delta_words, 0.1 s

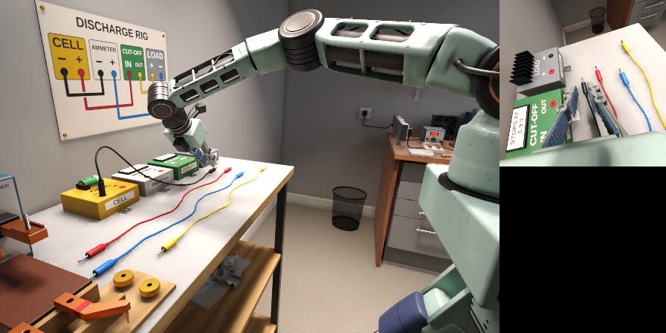R -133 249 864, 28 71 65, 92 0 -39, 24. Base. Camera 298, 1 30 96, 100 -2 0

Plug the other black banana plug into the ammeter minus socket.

R right 3 down 5 away 2 ccw 1 B500500500
